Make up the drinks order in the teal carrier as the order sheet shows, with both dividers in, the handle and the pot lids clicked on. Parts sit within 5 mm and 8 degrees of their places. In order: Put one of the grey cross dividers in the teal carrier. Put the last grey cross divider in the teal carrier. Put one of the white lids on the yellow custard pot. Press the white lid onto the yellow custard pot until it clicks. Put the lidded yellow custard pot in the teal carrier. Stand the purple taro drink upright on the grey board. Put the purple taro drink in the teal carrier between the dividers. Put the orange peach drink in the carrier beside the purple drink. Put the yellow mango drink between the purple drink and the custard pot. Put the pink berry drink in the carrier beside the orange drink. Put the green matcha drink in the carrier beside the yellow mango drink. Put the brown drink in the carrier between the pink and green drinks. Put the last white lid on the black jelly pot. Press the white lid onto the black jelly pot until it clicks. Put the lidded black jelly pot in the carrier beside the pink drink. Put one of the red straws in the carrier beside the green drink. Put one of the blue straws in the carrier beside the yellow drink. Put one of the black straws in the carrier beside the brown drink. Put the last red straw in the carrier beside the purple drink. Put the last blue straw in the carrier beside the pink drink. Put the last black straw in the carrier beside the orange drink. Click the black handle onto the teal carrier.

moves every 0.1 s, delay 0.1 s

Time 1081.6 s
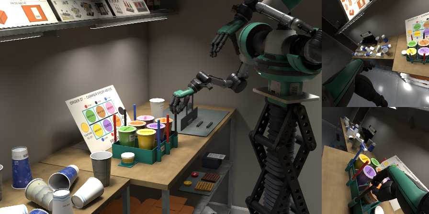C515 R518641746473596490414471458003t516544621i524562626m506564626r490540566l479539559e605620826 L563556661501600500593499536096t515512623i521394624m504394625r487393622l472396602e646540618

R501498500t500501500i500499500m500499500
R500497500t500499500i500501500m500501500
R500497500t500499500i500502500m500501500
R500495500t500498500i500502500m500502500
R500488500t500497500i500503500m500502500
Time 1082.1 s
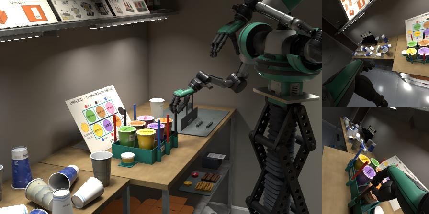C515 R518640746473596490414471458006t516543621i524563626m506565627r490540566l479539559e605620826 L563556661501600500593499536096t515512623i521394624m504394625r487393622l472396602e646540618

R499477501t500492501i500505500m500505499
R498463504500502500500t500486503i500507500m500506499
R495454511500504499500t499486503m500504499
R488461527501509496500t499489502
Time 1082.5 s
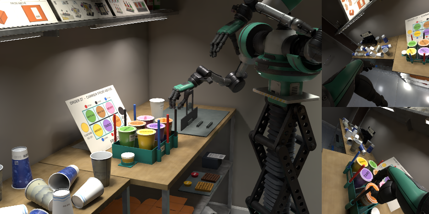C515 R518631747473596490413471459019t516535622i524569626m506570626r490540566l479539559e601620826 L563556661501600500593499536096t515512623i521394624m504394625r487393622l472396602e646540618

R481475543502515494500
R479487552503518491500t500497500i500500499m500499500
R481492555503518489500t500498500
R486495555502517488500
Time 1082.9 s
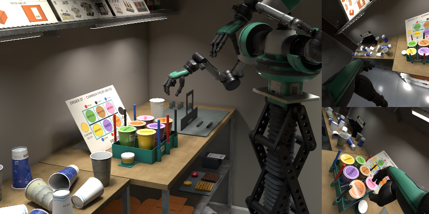C515 R511620762479598496405479476032t515524624i524571626m506571625r490540566l479539559e595617827 L563556661501600500593499536096t515512623i521394624m504394625r487393622l472396602e646540618

R491496555502517487500
R496497558501516488500
R502498560500516489500
R510500561500515493500
